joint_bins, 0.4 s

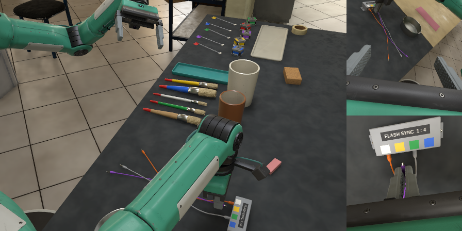R joints 76 46 -77 89 -104 91 74, 662 -306 37, 7 -4 -100, -54 -84 0, 6. L joints 55 35 -28 104 -69 82 -14, 554 103 276, -9 -90 -43, -94 -7 34, 110. Torso joints 602. Camera 440 -745 676, 19 76 -62, 97 -24 0

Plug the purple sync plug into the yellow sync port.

125 128 127 123 127 124 124 0 128 128 128 128 128 128 128 255 128
